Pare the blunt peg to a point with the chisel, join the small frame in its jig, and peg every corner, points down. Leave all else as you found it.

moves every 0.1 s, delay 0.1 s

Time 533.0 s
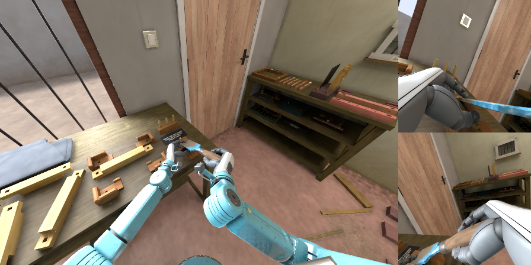C543 R510601329454552572582494557025t512525624i521564625m503566625e569613254 L483627363570534563558525422017t519474625i517428626m507456574e434610250 E491543

R490503513t505522494i499489497m501492498 L492516506497499501500i497510498
R489504514 L492517506t491500499i497509498
R489505515 L492517505t490499499i497509498
L494517503
Li498509498
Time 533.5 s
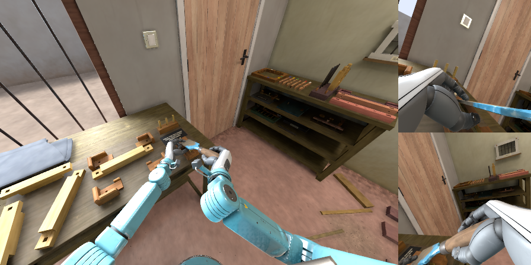C543 R509601331454553571582494557025t512524624i521564625m503566625e567613256 L482627365570534563558525422017t517476625i515431625m507456574e434609252 E491543

Lt491499499
hold
hold
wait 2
R493505510
R493505510 L496519500i499509498
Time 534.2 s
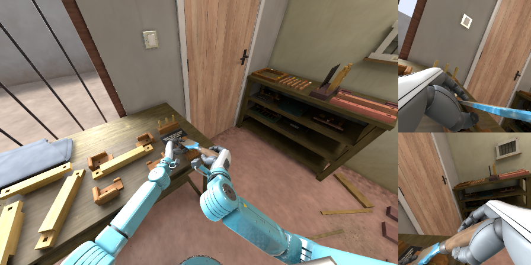C543 R508601331454553571582494557025t512525624i521564625m503566625e567613256 L481626366570534563558525423015t515474624i515432626m507456574e434609252 E491543

R492505511 L495519501t491501499
R491505513 L494519502
R490505514 L494519503t491500499
R490506514 L493519503i499510498
Lt490499499
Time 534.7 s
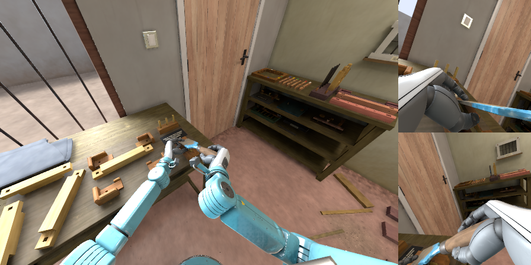C543 R507601333454553571582494558025t512525624i521564625m503566625e566613257 L480627367570534563558525423017t518475624i514429626m507456574e434609252 E491543

R497502505501500501500 Lt486500499i500513497
Lt485501499
Lt485503499i501514496
Lt484503500i501515496
R499501503 L500511498498500502500t483504500i501516496
R500501501 L501506499499500503500
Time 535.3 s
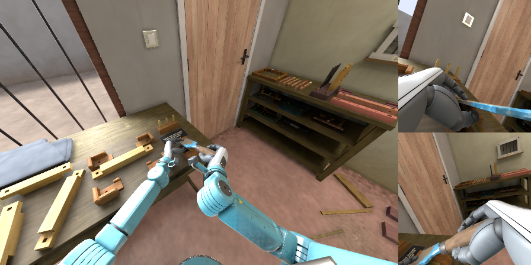C543 R506602334454553571582494558025t512525624i521564625m503566626e565613257 L480627367570534563559524423014t519472624i514429626m507456574e434608252 E491543

R501501500 L501501500500500503500t482505499i501516496
R502501498 L502497500501500503500i501514496
R504500496 L502497498501499503500t485505498
R506500493 L503500495i499504499
R508499491e509500496 L504502492t492504499i499499500e498501496
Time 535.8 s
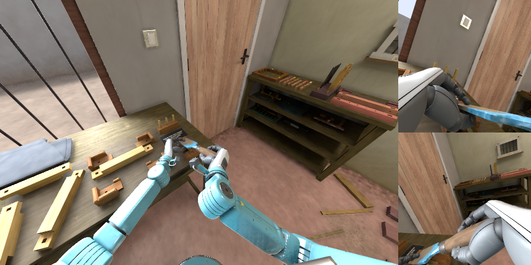C543 R507602332453553571581494558026t513524624i521564625m503566626e567613255 L481625367569535564558527423008t510473624i516444622m507456574e433608252 E491543

R508499490e510499496 L505503491500500501500t494505500i498491503
R508500490 L505503491t496506501i498489503
R508500490 L506502491500500501500t499507502i499489503
R507500490t502522494i499488496 L506502490t500508502i500495501
R507500490 L506502491501500501500t501509501
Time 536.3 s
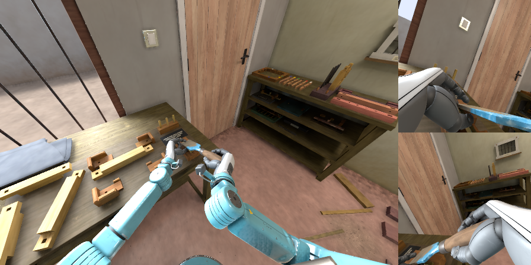C543 R511602327453552572582494558026t514525624i521565625m503566626e571613252 L483624363568536564558528424011t507472623i515434625m507456574e432609250 E491543

R506500493 L505502493t502507501
Lt502506501
R501500499 Lt503504501
hold
Lt502501500
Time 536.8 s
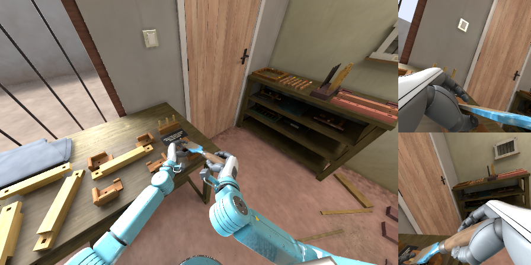C543 R513602325453552572582494557026t513525624i521565625m503566626e574613249 L485625360567536565558529424019t513479625i515432626m507456574e433610247 E491543

Lt502498500
Lt502495499
hold
R500501500
hold
hold
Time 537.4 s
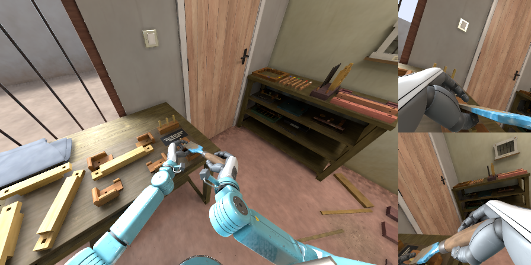C543 R513602325453552572582494557026t513525624i521565625m503566626e574613249 L485625360567536565558529424015t515475624i515432626m507456574e433610247 E491543

R500500499
R500500498 L501501498500501500500
R501500496t502521494 L502503496
R500500498500501500500 L501507495498501499500
R498499502 L499511497497500498500
R496499505 L498514498497500498500
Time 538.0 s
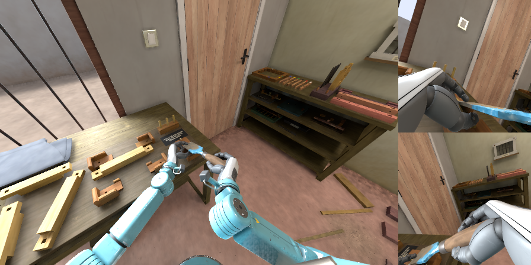C543 R513602324454552572582494557026t512525624i521564625m503566626e574613249 L486626359569536563557528423015t516474624i515432626m507456574e433610247 E491543

R496500506499500499500 L497517498496500498500
R495501508 L496517500t497502500
R493502510 L495516503i499505499
R493502510 L495515505t494503501i497507499
R494501509 L495514504t493503501i497510498
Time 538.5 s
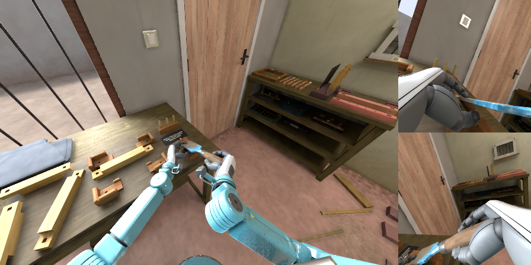C543 R512602327455552572582494556025t512525624i521564625m503566626e571614251 L485628360570534563558525422017t520473624i518426626m507456574e434611247 E491543

R493501510e496499509 L494514505t492502500i497511498
R491502512e495499510 L493515506t491502500e496498505
R490504513t505522494 L493516506t491501500i498510498
R489505515 L493516506t491500499i498509498
R491502513 L495516504t490500500i498511498
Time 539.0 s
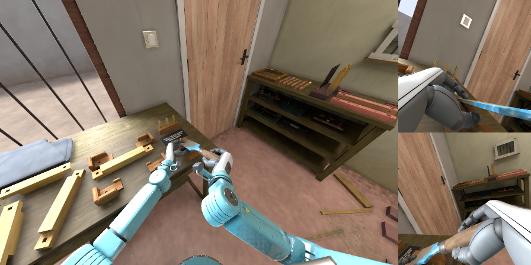C543 R509602329455553572582494557025t512524624i521564625m503566626e569613254 L482627364570534563558525422018t519475625i516427626m507456574e433609250 E491543

R494501510 L496516502t490500499i498514497
R496500506 L498514500t488501500i499516497
Lt488501499i500517496
L499515499t487501499i500517496
Lt487500499i501518496
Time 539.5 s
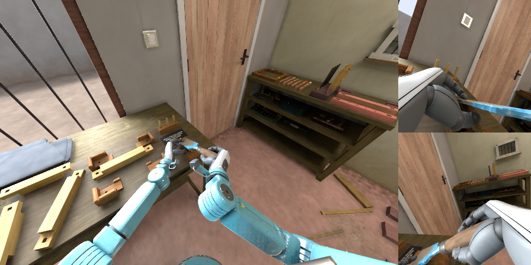C543 R508602331455553572582494557025t512524624i521564625m503566626e567613256 L481627365570534563558525422018t519475625i514427626m507456574e433609251 E491543

Lt486499499i501518496
L500513499t485499499i501519496
R499502503 L500508500498499502500t485498498i502520495
R499502502 L501503501500499503500t484498498i502520495
R500501502 L502498501501500504500i502519495
R501500499501500501500 L503497500t487500498
